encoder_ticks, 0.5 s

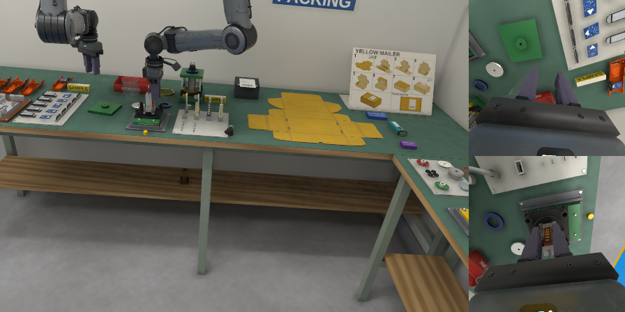R joints -4 18 -58 100 -41 -81 9, 170 -20 912, 0 -2 -100, -100 -1 0, 24. L joints -22 -2 8 109 -15 -87 -23, 300 267 950, 0 0 -100, 50 87 0, 34. Torso joints 690. Base. Camera -1240 -282 1501, 86 -5 -51, 0 -100 9
2005,2255,1392,3183,1587,1128,2149,24,1802,2023,2135,3290,1879,1055,1787,34,690,0,0,2048

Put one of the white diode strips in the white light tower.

1867,2290,1557,3305,1647,1095,2246,30,1801,2023,2135,3290,1879,1055,1787,34,690,0,0,2048
